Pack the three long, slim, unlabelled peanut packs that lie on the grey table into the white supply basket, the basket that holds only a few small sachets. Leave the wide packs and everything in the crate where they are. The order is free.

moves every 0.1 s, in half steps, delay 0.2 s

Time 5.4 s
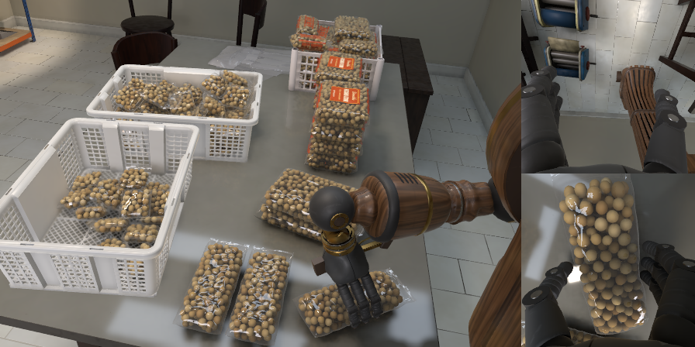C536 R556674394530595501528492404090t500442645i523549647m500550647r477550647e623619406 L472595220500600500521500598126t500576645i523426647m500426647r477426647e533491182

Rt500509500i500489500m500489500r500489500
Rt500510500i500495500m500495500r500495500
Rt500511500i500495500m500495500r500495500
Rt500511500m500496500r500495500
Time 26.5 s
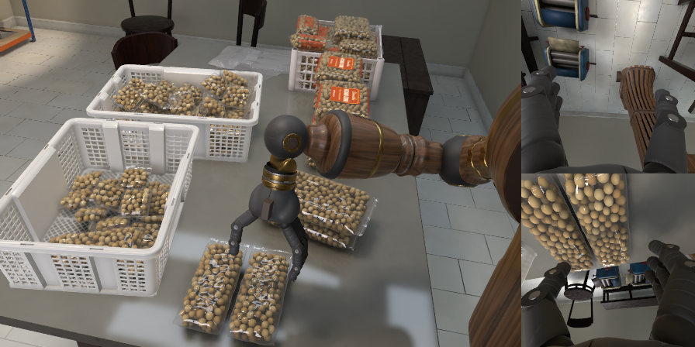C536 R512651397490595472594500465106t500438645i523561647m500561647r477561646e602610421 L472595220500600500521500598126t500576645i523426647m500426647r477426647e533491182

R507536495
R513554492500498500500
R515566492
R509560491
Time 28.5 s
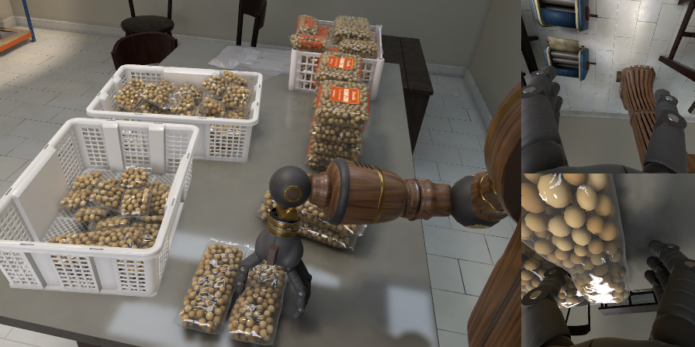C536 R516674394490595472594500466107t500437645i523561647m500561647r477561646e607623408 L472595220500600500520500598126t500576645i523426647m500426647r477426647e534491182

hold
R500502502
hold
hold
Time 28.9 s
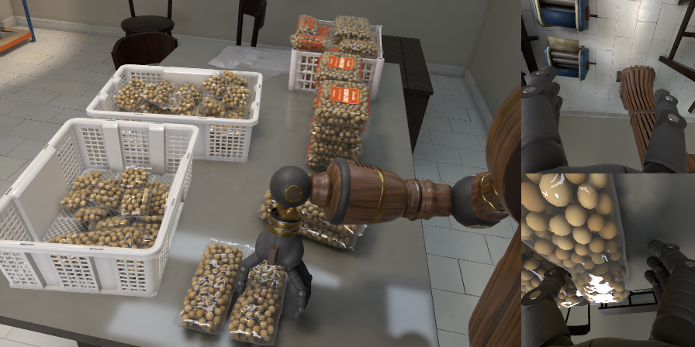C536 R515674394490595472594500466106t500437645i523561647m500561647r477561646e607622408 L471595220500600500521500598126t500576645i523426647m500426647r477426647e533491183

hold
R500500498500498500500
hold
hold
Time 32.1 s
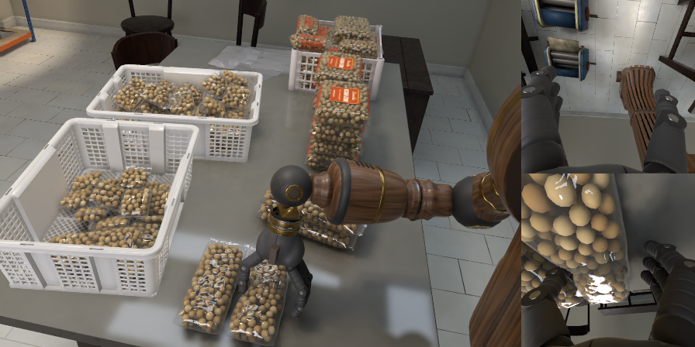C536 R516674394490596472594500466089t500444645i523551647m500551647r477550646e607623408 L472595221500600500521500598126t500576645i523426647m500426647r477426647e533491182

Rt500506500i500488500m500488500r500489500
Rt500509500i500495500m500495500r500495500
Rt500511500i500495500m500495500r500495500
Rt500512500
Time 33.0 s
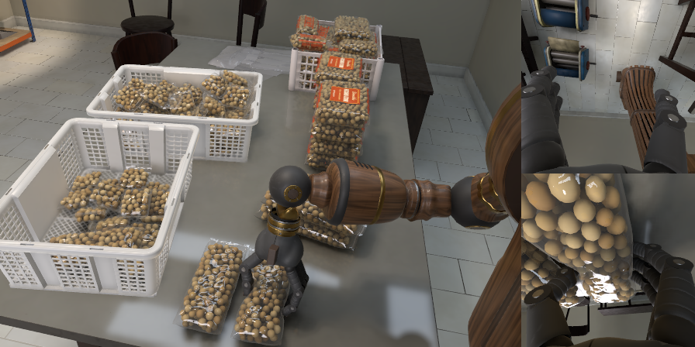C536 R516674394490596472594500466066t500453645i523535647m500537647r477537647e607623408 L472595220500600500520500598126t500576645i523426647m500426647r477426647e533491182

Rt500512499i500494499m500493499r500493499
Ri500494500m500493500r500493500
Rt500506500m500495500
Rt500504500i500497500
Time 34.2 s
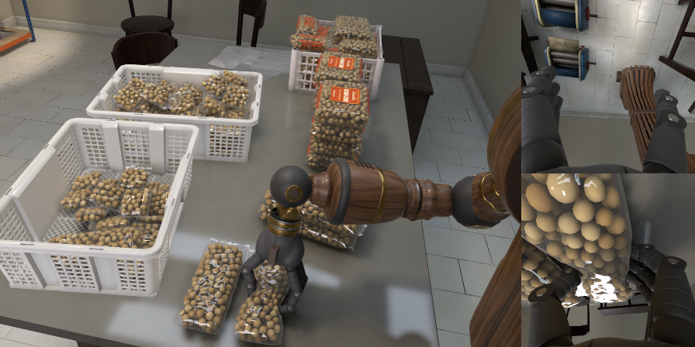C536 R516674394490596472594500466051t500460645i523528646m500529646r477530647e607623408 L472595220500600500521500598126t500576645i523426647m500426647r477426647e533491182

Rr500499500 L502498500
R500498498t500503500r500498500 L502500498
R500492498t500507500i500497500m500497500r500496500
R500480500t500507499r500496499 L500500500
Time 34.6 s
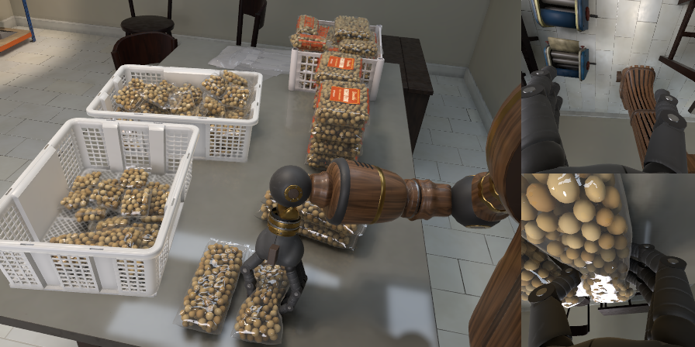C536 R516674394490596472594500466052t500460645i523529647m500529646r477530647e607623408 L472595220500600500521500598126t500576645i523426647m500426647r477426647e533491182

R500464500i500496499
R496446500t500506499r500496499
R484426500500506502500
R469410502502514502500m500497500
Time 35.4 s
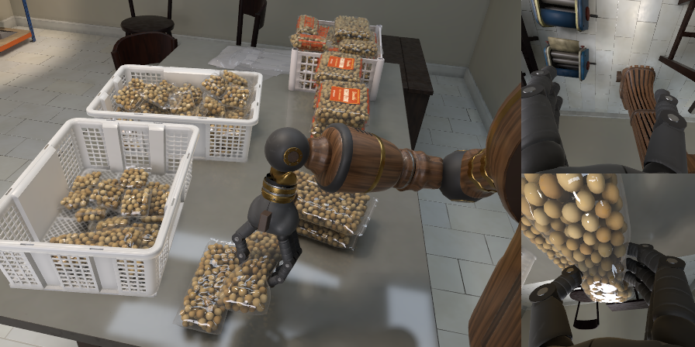C536 R508650394485596474590502456048t500462645i523527646m500527647r477528646e597615417 L472595220500600500521500598126t500576645i523426647m500426647r477426647e533491182

R430428510497528506500t500506499m500497499r500496499
R428432512497528508500i500496499
R421440517497532506500 L502498500
R415448520498534504500 L500500498
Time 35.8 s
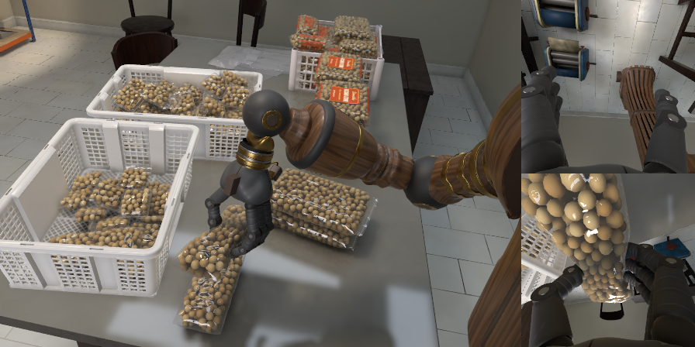C536 R492634397476594477578505438046t500463645i523527647m500527647r477528646e580619413 L472595221500600500521500598126t500576645i523426647m500426647r477426647e533491182

R411462524498534504500r500497500
R410474525498534504500
R412482530498534502500m500497500 L502498500
R414488532498536500500
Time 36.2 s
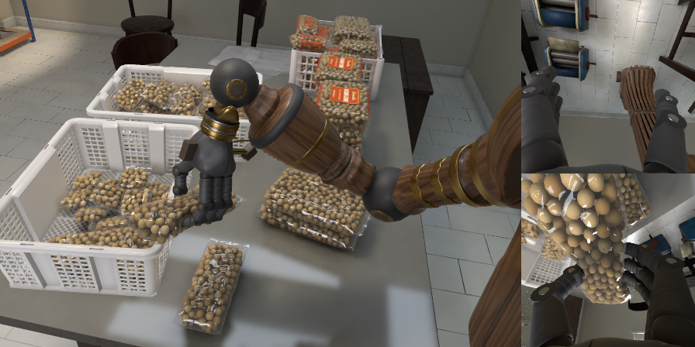C536 R473624402468593482560505420045t500464645i523526646m500527646r477527646e559619404 L471595220500600500521500598126t500576645i523426647m500426647r477426647e533491182

R414494532500536500500
R412498532500536500500t500506499
R412500532500536500500r500497499
R414504530500536500500
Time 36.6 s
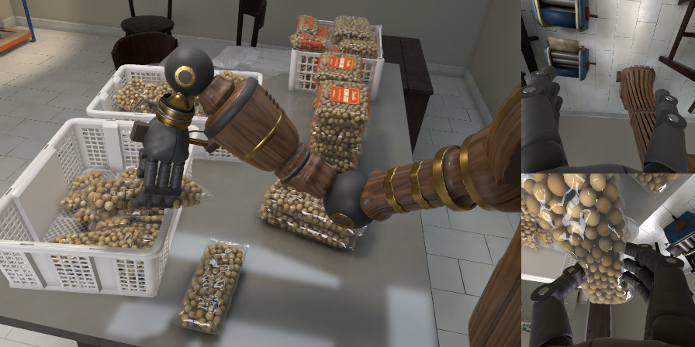C536 R453622408465593489537502407044t500464645i523526646m500526647r477526646e541614396 L472595221500600500521500598126t500576645i523426647m500426647r477426647e533491182

R418512528500536502500i500496499
R422522529500534504500i500496500r500497500
R428538528499534506500
R434554526499534508500
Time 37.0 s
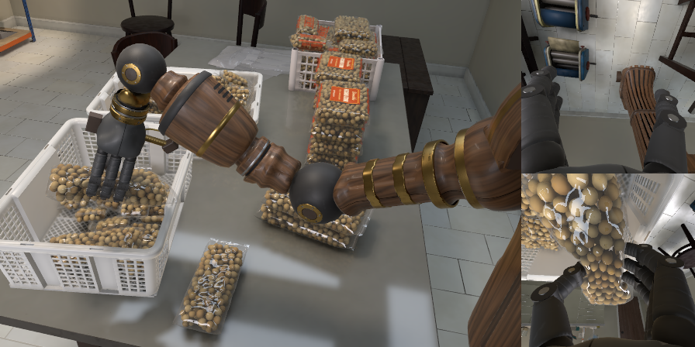C536 R434624415463593497510500401044t500464645i523526646m500526647r477526646e527604390 L472595220500600500521500598126t500576645i523426647m500426647r477426647e533491182

R451574522499528508500m500497499
R468588516499520506500t500506499
R485588510502512504500
R497576506502504502500
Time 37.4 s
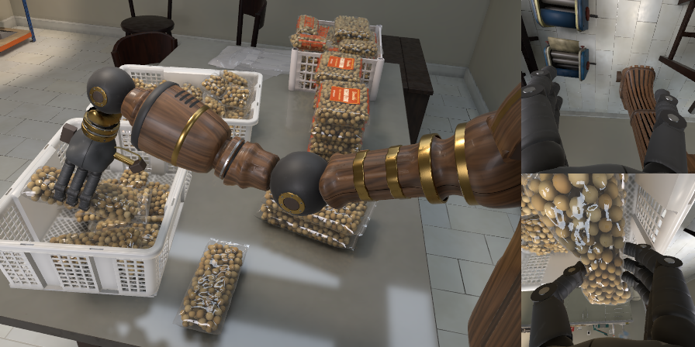C536 R421637420460591503488498401043t500464645i523525647m500525647r477525646e522600386 L471595221500600500521500598126t500576645i523426647m500426647r477426647e533491182

R506558501 L504498498
R506540501
R502526504r500497499
R500518504
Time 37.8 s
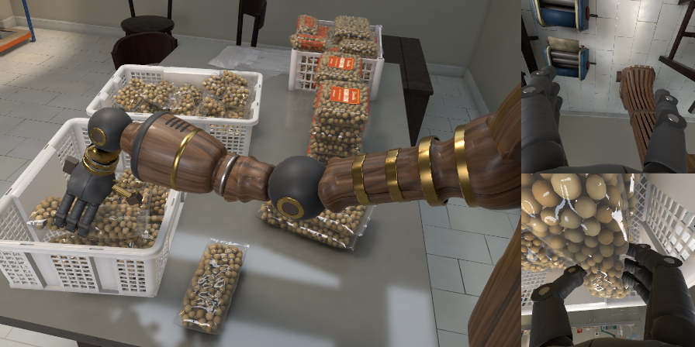C536 R420652420459591505485499401042t500465645i523525647m500525646r477526647e523601385 L472595220500600500520500598126t500576645i523426647m500426647r477426647e534491182

hold
Ri500497499
hold
hold
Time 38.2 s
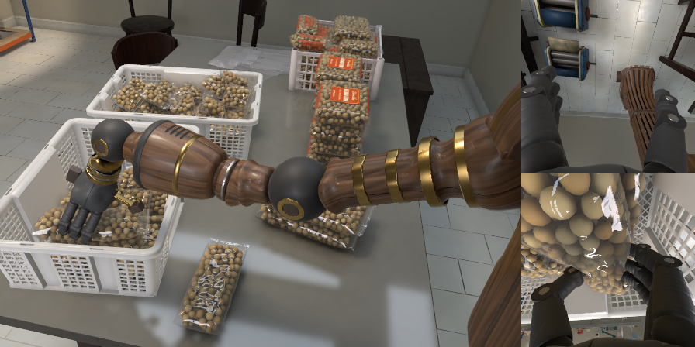C536 R419656421459591505485499401042t500465645i523525647m500524646r477526647e523601385 L471595221500600500521500598126t500576645i523426647m500426647r477426647e533491183

R500500498
hold
hold
hold
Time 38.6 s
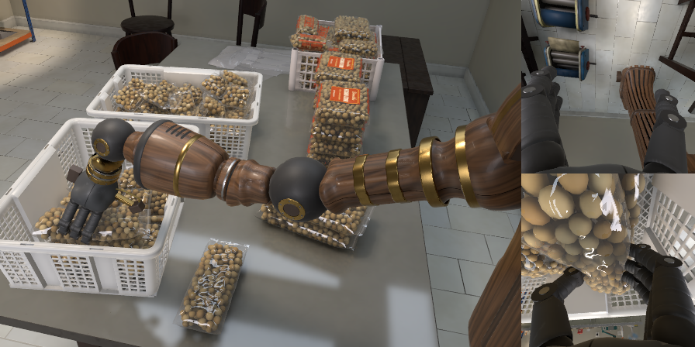C536 R419656421459591505485499401041t500465645i523524646m500524646r477525647e523601385 L472595221500600500521500598126t500576645i523426647m500426647r477426647e533491182

hold
hold
hold
R502496500 L502498500
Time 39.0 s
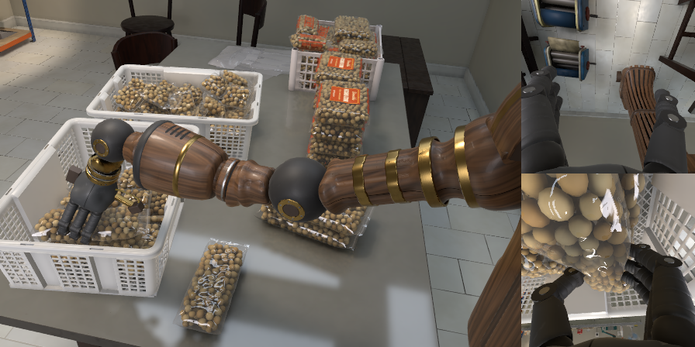C536 R420656421459591505485499401041t500465645i523524646m500524646r477525646e523601385 L471595221500600500521500598126t500576645i523426647m500426647r477426647e533491182

R500498498 L502498498
R498500498 L500500498
hold
hold
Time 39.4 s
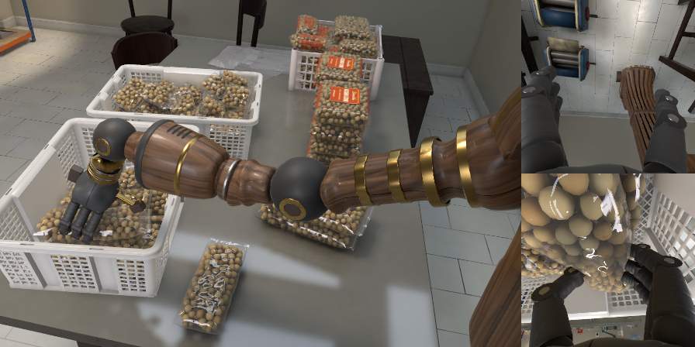C536 R420656421459591505485499401041t500465645i523524646m500524646r477525646e523601385 L472595221500600500521500598126t500576645i523426647m500426647r477426647e533491182

hold
hold
R502498500
R502498502
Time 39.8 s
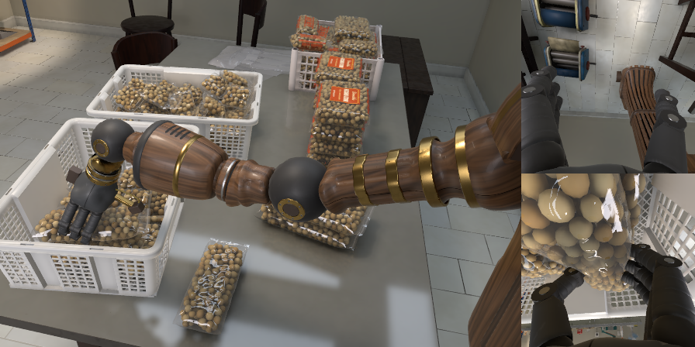C536 R419656421459591505485499401041t500465645i523524646m500524646r477525646e523601385 L472595220500600500520500598126t500576645i523426647m500426647r477426647e533491182

hold
hold
hold
hold
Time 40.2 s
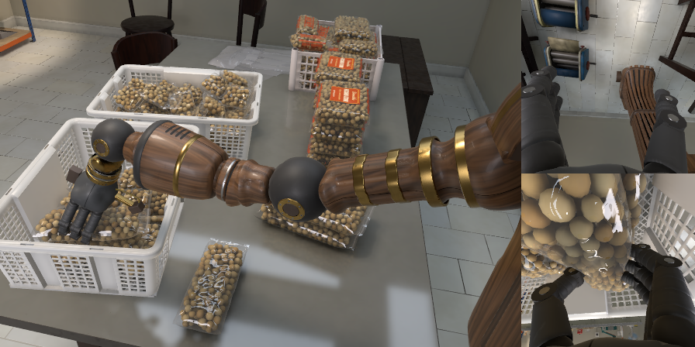C536 R419656421459591505485499401041t500465645i523524646m500524646r477525646e523601385 L472595221500600500521500598126t500576645i523426647m500426647r477426647e533491182

R502498498
L502498498
L500498500
L498500504
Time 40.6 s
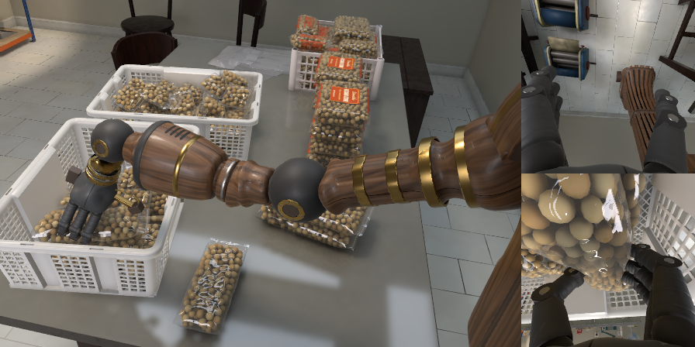C536 R420655420459591505485499401041t500465645i523524646m500524646r477525646e523601385 L472595220500600500520500598126t500576645i523426647m500426647r477426647e534491182

hold
hold
L502498498
hold
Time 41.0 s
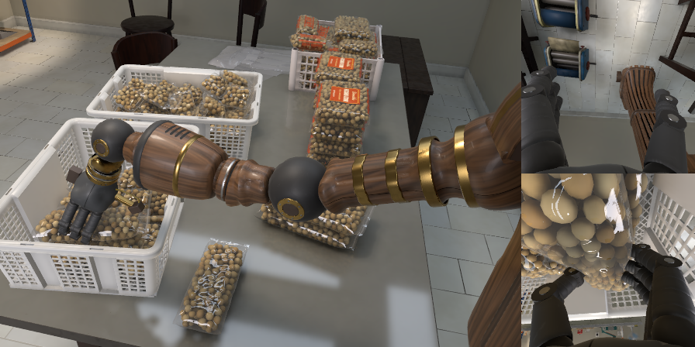C536 R419656421459591505485499401041t500465645i523524646m500524646r477525646e523601385 L471595221500600500521500598126t500576645i523426647m500426647r477426647e533490183

Rt500504500i500499500m500499500r500498500
Rt500498500i500507501m500507501r500506501
R502498498t500489501i500518501m500518501r500517501 L504498498
Rt500486500i500522500m500522500r500521500
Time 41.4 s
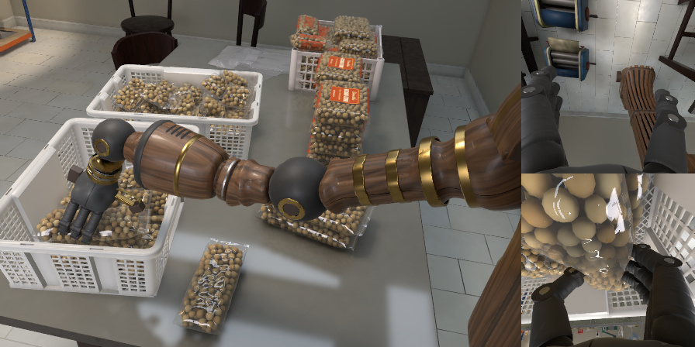C536 R420656421459591505485499401044t500465645i523526647m500526647r477527647e523601385 L471595221500600500521500598126t500576645i523426647m500426647r477426647e533491183

R498498496t500486500r500517499
Rt500491499r500509499 L500500498
Rt500496499
Rt500499500
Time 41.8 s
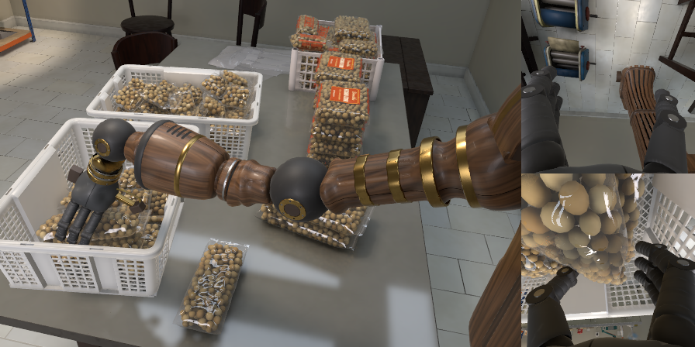C536 R420655421459591505485499401078t500451645i523546647m500547647r477547647e523601385 L472595220500600500521500598126t500576645i523426647m500426647r477426647e533491182

hold
Rt500501500
hold
hold
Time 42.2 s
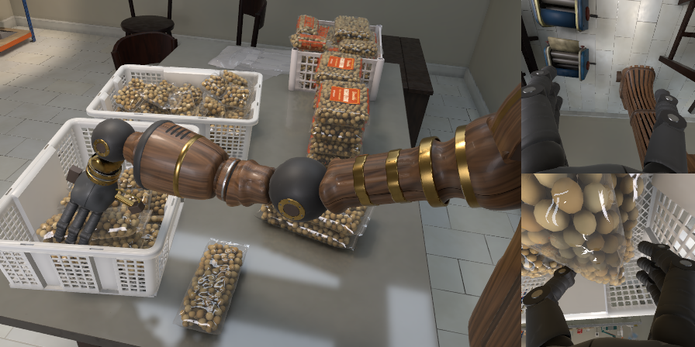C536 R419655421459591505485499401080t500450645i523547647m500548647r477548647e523601385 L472595220500600500520500598126t500576645i523426647m500426647r477426647e533491182

hold
hold
R504498502
R506498503
hold
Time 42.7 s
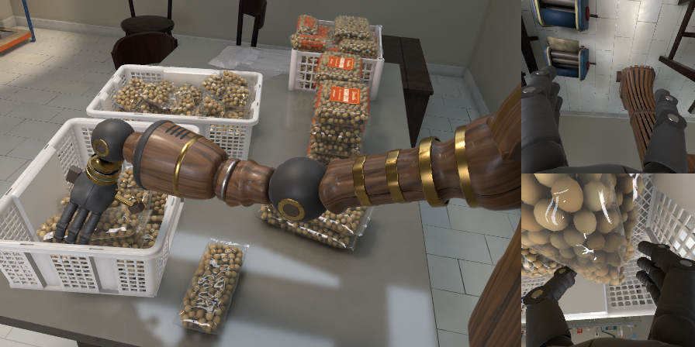C536 R420655421459591505485499401080t500451645i523547647m500548647r477548647e523601385 L472595220500600500521500598126t500576645i523426647m500426647r477426647e533491182

hold
hold
hold
R502496500 L502498498
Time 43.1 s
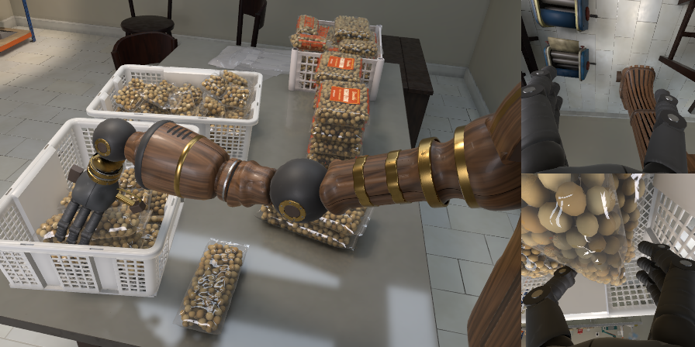C536 R420656421459591505485499401080t500451645i523547647m500548647r477548647e523602385 L471595220500600500520500598126t500576645i523426647m500426647r477426647e533491182

hold
L498500502
hold
hold
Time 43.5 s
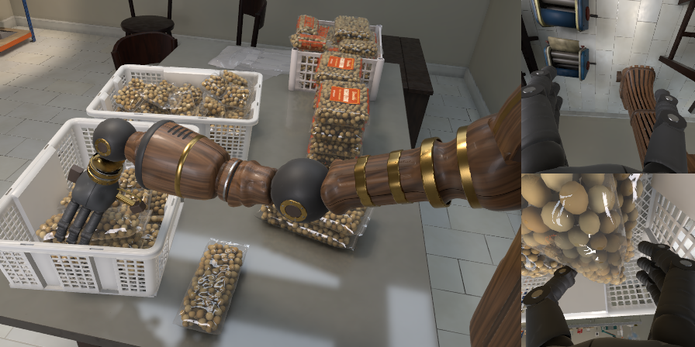C536 R420655421459591505485499401080t500451645i523547647m500548647r477548647e523602385 L472595220500600500521500598126t500576645i523426647m500426647r477426647e533491182

R502498500 L502498500
hold
hold
R500500498 L502500498
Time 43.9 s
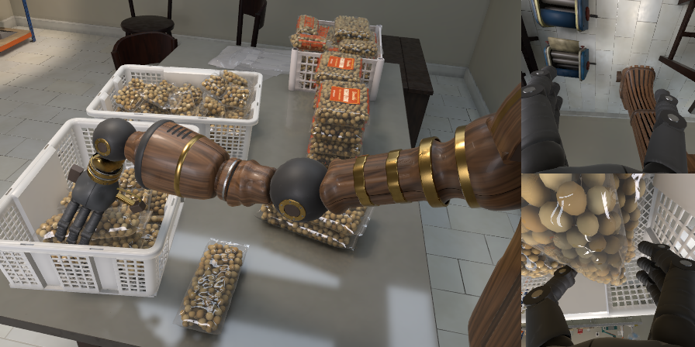C536 R420655421459591505485499401080t500451645i523547647m500548647r477548647e523601385 L472595221500600500521500598126t500576645i523426647m500426647r477426647e533491183

hold
hold
hold
R502498500 L502498500
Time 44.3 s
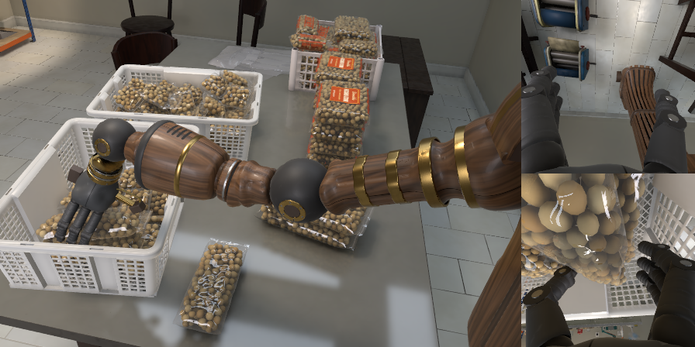C536 R420655421459591505485499401080t500451645i523547647m500548647r477548647e523602385 L471595220500600500521500598126t500576645i523426647m500426647r477426647e533491182

hold
hold
hold
L500500498
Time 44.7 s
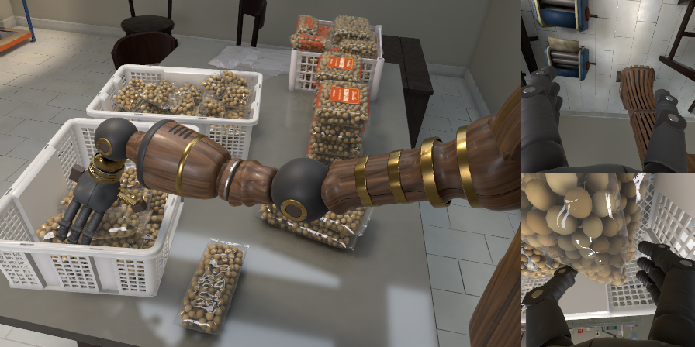C536 R420655421459591505485499401080t500451645i523547647m500548647r477548647e524602385 L472595221500600500521500598126t500576645i523426647m500426647r477426647e533491182

Rt500499500i500502500m500501500
R500486498t500491500i500510500m500509500r500509500
R502470500t500482500i500517500m500517500r500517500
R502450502t500475500i500524500m500524500r500524500
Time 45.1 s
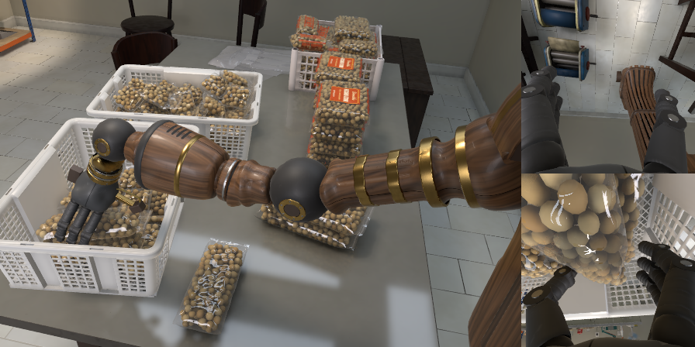C536 R420654421459591505485499401084t500449645i523550647m500550647r477550647e523601385 L472595220500600500520500598126t500576645i523426647m500426647r477426647e533491182

R502430502
R512418499496506500500i500509499
R529418495490512499500
R543438493484520496500t500499500
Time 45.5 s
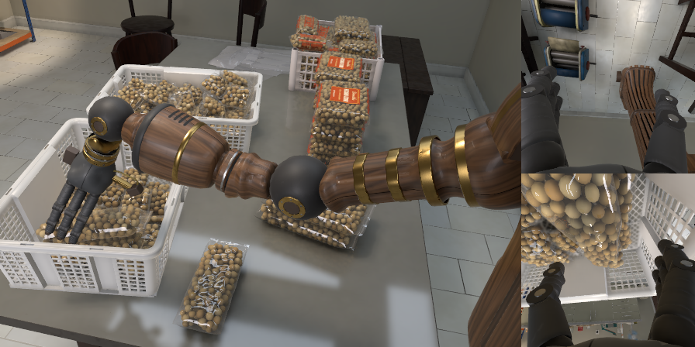C536 R421640421459591505483498401126t500425645i523574647m500574647r477574647e523601387 L472595221500600500521500598126t500576645i523426647m500426647r477426647e533491182

R556464491480524496500
R562480489479526493500 L502498500
R562488489479528493500
R559492491479530491500
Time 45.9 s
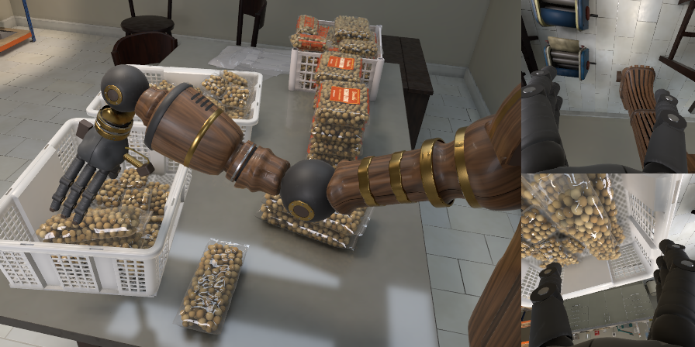C536 R432630418462592500467486407126t500424645i523574647m500574647r477574647e529606390 L472595220500600500520500598126t500576645i523426647m500426647r477426647e534491182

R559494491479528491500 L498500502
R559492491481528492500
R562492489481528492500
R560494489481530492500
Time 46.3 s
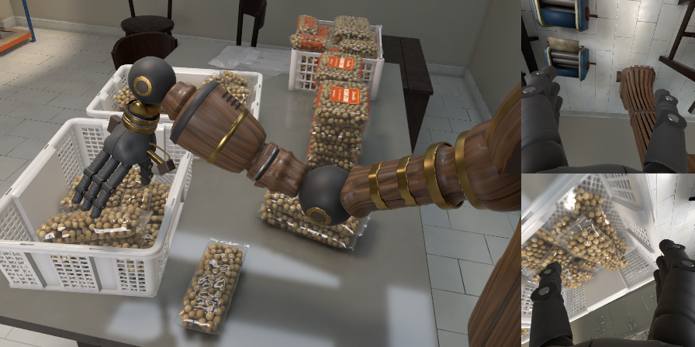C536 R445629416466594494446475420126t500424645i523574646m500574647r477574647e538612395 L471595221500600500521500598126t500576645i523426647m500426647r477426647e533491183

R558498489481530492500
R556502487479528491500
R556504489481528492500
R558504491481528492500
